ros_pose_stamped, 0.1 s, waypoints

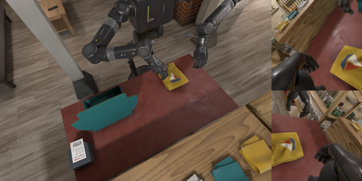R 403 -156 192, -1 0 -100, 76 65 0, 47, tips 16 16 124, 21 78 125, 4 78 126, -13 78 122, -28 80 109. L 425 116 167, -1 0 -100, -88 47 1, 48, tips 15 -15 124, 21 -78 125, 4 -78 125, -12 -78 122, -27 -80 109. Base. Camera 826 -492 932, -45 17 -88, 44 90 -5
right_pose: {position: {x: 0.4033, y: -0.1560, z: 0.1923}, orientation: {x: -0.421, y: -0.907, z: 0.000, w: 0.003}}
right_gripper: {position: 0.0470}
right_thumb: {thumb_x: 0.0155, thumb_y: 0.0161, thumb_z: 0.1241}
right_index: {index_x: 0.0212, index_y: 0.0780, index_z: 0.1254}
right_middle: {middle_x: 0.0037, middle_y: 0.0782, middle_z: 0.1256}
right_ring: {ring_x: -0.0125, ring_y: 0.0781, ring_z: 0.1217}
right_little: {little_x: -0.0276, little_y: 0.0804, little_z: 0.1090}
left_pose: {position: {x: 0.4252, y: 0.1158, z: 0.1673}, orientation: {x: 0.513, y: -0.858, z: -0.002, w: 0.003}}
left_gripper: {position: 0.0475}
left_thumb: {thumb_x: 0.0150, thumb_y: -0.0153, thumb_z: 0.1243}
left_index: {index_x: 0.0209, index_y: -0.0776, index_z: 0.1250}
left_middle: {middle_x: 0.0040, middle_y: -0.0781, middle_z: 0.1252}
left_ring: {ring_x: -0.0121, ring_y: -0.0780, ring_z: 0.1219}
left_little: {little_x: -0.0275, little_y: -0.0801, little_z: 0.1092}
base: {forward: 0.0000, left: 0.0000, turn_left: 0.000}

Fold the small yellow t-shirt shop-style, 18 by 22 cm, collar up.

right_pose: {position: {x: 0.4033, y: -0.1556, z: 0.1923}, orientation: {x: -0.421, y: -0.907, z: -0.001, w: 0.003}}
right_gripper: {position: 0.0469}
right_thumb: {thumb_x: 0.0154, thumb_y: 0.0162, thumb_z: 0.1241}
right_index: {index_x: 0.0206, index_y: 0.0782, index_z: 0.1247}
right_ring: {ring_x: -0.0130, ring_y: 0.0779, ring_z: 0.1214}
right_little: {little_x: -0.0270, little_y: 0.0803, little_z: 0.1093}
left_pose: {position: {x: 0.4327, y: 0.0986, z: 0.1560}, orientation: {x: 0.544, y: -0.839, z: 0.001, w: 0.000}}
left_gripper: {position: 0.0478}
left_thumb: {thumb_x: 0.0151, thumb_y: -0.0153, thumb_z: 0.1239}
left_middle: {middle_x: 0.0039, middle_y: -0.0782, middle_z: 0.1252}
left_ring: {ring_x: -0.0124, ring_y: -0.0777, ring_z: 0.1217}
left_little: {little_x: -0.0274, little_y: -0.0802, little_z: 0.1091}
base: {forward: 0.0004, left: -0.0005, turn_left: -0.001}
